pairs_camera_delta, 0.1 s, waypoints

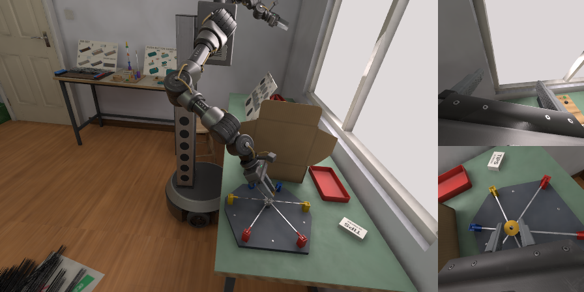R 186 164 799, 56 80 24, -32 47 -82, 31. L 454 -807 1488, 90 44 6, -27 65 -71, 110. Base. Camera 1395, 7 -85 -52

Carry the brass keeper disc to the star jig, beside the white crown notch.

R: position x=-1 y=+3 z=+1 rotation rx=+0.0 ry=-0.1 rz=+0.2 grip=-30 | L: position x=+1 y=+0 z=+0
